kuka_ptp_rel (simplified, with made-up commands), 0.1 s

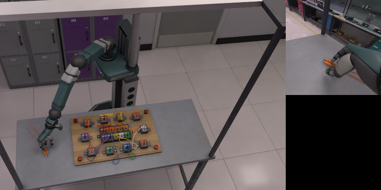R joints -35 69 68 0 37, 651 454 34, -5 40 -91, 99 11 0, 17, tips 15 24 125, 15 69 125, 6 43 74. Torso joints 744. Base. Camera 693 1546 1846, -35 -54 -77, -89 44 10

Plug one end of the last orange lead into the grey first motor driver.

PTP_REL {A1 -0.09, A2 0.66, A3 -1.03, A4 0.38, A5 0.06}
GRIP(15.9)
SET_thumb({thumb_x -0.1, thumb_y 1.7, thumb_z 0.3})
SET_index({index_x 0.1, index_y -1.1, index_z 0.0})
